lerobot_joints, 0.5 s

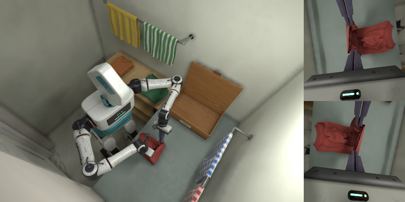R joints 103 24 -99 106 -90 66 -17, 457 11 969, 21 27 -94, 96 14 26, 3. L joints 96 54 -92 125 83 -70 -11, 438 136 966, 29 -27 -92, -96 -14 -26, 3. Torso joints 355. Base. Camera 658 -278 2303, -33 39 -86, 71 70 5
{"right_j1.pos": 102.9, "right_j2.pos": 24.4, "right_j3.pos": -98.8, "right_j4.pos": 106.4, "right_j5.pos": -90.0, "right_j6.pos": 65.9, "right_j7.pos": -16.7, "right_grip.pos": 2, "left_j1.pos": 95.8, "left_j2.pos": 54.4, "left_j3.pos": -91.6, "left_j4.pos": 125.2, "left_j5.pos": 83.2, "left_j6.pos": -70.3, "left_j7.pos": -11.5, "left_grip.pos": 3, "t1.pos": 355.1, "forward.pos": 0.0, "left.pos": 0.0, "turn_left.pos": 0.0}

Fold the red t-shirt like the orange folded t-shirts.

{"right_j1.pos": 102.5, "right_j2.pos": 25.8, "right_j3.pos": -101.4, "right_j4.pos": 116.0, "right_j5.pos": -90.2, "right_j6.pos": 65.4, "right_j7.pos": -8.6, "right_grip.pos": 0, "left_j1.pos": 92.8, "left_j2.pos": 55.3, "left_j3.pos": -93.0, "left_j4.pos": 134.4, "left_j5.pos": 80.9, "left_j6.pos": -71.2, "left_j7.pos": -2.7, "left_grip.pos": 0, "t1.pos": 353.7, "forward.pos": 0.0, "left.pos": 0.0, "turn_left.pos": 0.0}
